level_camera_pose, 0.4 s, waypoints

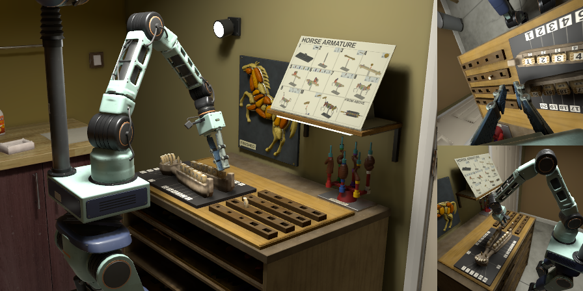R 17 624 1957, 29 89 -36, -55 46 70, 22. Base. Camera 767, 0 27 96, 100 -1 0
R504656739529589464445546570022 B500500500

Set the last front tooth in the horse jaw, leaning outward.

R519659719531587461446549568022
